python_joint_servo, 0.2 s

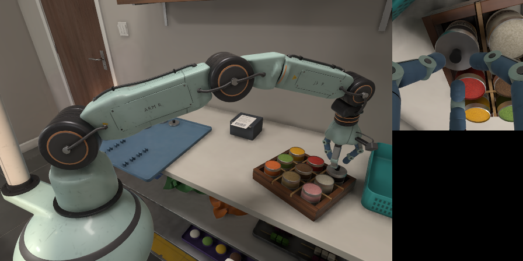R joints 54 66 39 8 65 -162, 435 -581 114, 11 -6 -99, -26 96 -9, 31, tips 0 -23 146, 20 12 146, -21 12 147. Torso joints 306. Base. Camera -316 -475 605, 77 41 -49, 44 -90 -6
arm.servo_j([0.937, 1.148, 0.678, 0.146, 1.143, -2.827])
arm.gripper.move(0.031)
arm.move_thumb(0.000, -0.023, 0.146)
arm.move_index(0.020, 0.012, 0.146)
arm.move_middle(-0.021, 0.012, 0.147)
torso.move(0.306)
base.move(0.000, 0.000, 0.000)

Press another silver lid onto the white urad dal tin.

arm.servo_j([0.895, 1.030, 0.885, 0.144, 1.049, -2.797])
arm.move_middle(-0.020, 0.012, 0.147)
